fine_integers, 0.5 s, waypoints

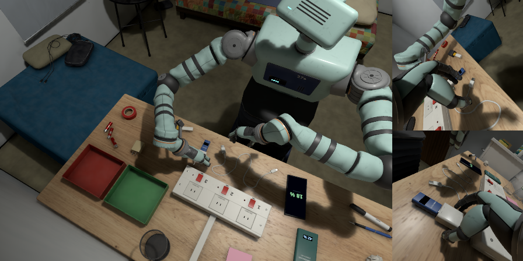R 506 -192 15, -24 1 -97, 5 100 0, 55, tips 12 6 104, 20 73 105, 5 75 105. L 416 -65 107, 0 -1 -100, -5 100 -1, 41, tips 13 -13 105, 20 -66 106, 6 -66 105. Camera 856 -23 881, -45 -23 -86, -46 89 0
50573,-19188,1521,-682,-28985,-38,5516,1245,614,10432,1985,7265,10513,509,7515,10495,41570,-6482,10722,-852,31378,-88,4074,1291,-1264,10457,1979,-6593,10568,560,-6602,10505

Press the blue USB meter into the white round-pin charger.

50075,-19111,1548,1470,-29633,133,5419,1268,608,10416,1972,7240,10513,513,7259,10570,41559,-6519,10669,-857,31393,-26,4070,1314,-1270,10464,2050,-6612,10524,567,-6612,10500
